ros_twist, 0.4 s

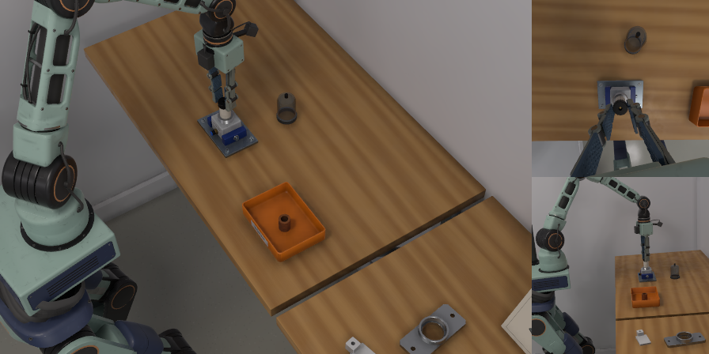R 506 50 119, -1 0 -100, 9 -100 0, 30. Camera -272 -1069 1499, 39 49 -78, 76 -65 -3

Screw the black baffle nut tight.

twist: {linear: {x: 0.000, y: 0.000, z: 0.000}, angular: {x: 0.00, y: -0.01, z: -0.02}}
gripper: {position: 0.001}
